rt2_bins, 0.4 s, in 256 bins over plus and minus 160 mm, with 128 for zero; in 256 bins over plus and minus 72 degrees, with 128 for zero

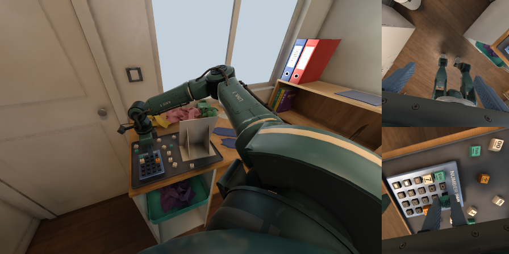R 499 -243 64, 0 -1 -100, 89 -46 1, 18. L 380 170 335, 0 0 -100, 0 -100 0, 110. Base. Head -48 36. Camera 88 -65 498, 54 -60 -59, -74 -67 0

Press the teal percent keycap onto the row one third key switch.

0 127 128 122 128 128 128 220 128 128 128 128 128 128 0 128 128 128 128 128
